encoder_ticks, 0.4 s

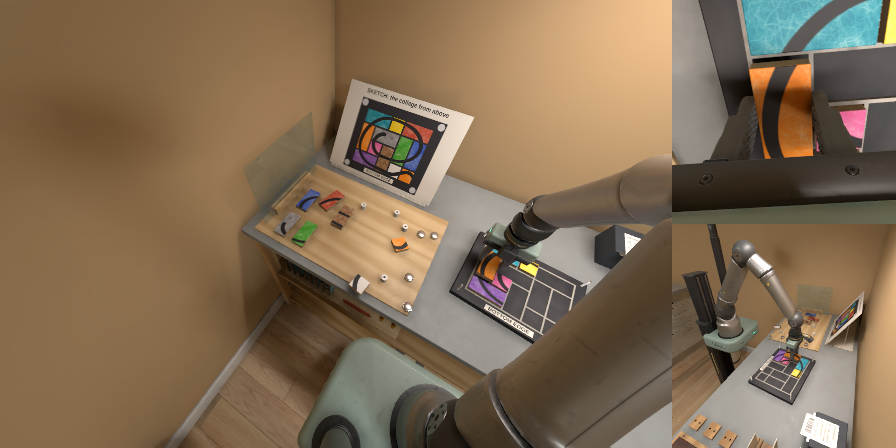R joints 10 31 9 116 -8 34 10, 498 -20 49, 0 0 -100, -9 -100 0, 41. Torso joints 510. Base. Camera -6 188 690, 49 30 -82, 53 -85 0
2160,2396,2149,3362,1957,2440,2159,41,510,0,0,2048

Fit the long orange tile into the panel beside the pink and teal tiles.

2156,2414,2144,3365,1952,2417,2163,29,510,0,0,2048
